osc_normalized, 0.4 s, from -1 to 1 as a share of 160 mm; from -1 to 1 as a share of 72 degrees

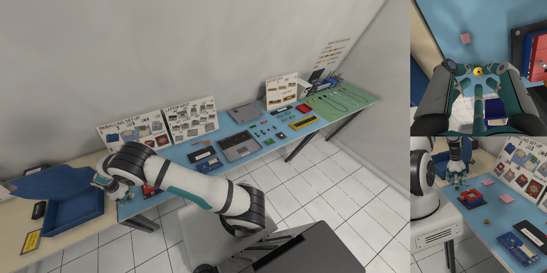R 427 501 49, 0 0 -100, -91 -42 0, 35, tips 0 -28 146, 23 -7 146, 14 19 145, -14 19 145, -23 -8 145. Base. Camera 13 161 916, 59 -25 -77, -39 -92 0

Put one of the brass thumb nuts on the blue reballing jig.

[-0.004, 0.003, -0.165, 0.000, 0.000, 0.000, 0.52, 0.000, 0.001, 0.002, 0.038, -0.012, 0.008, 0.024, 0.027, 0.011, -0.020, 0.028, 0.011, -0.029, -0.010, 0.011, 0.000, 0.000, 0.000]
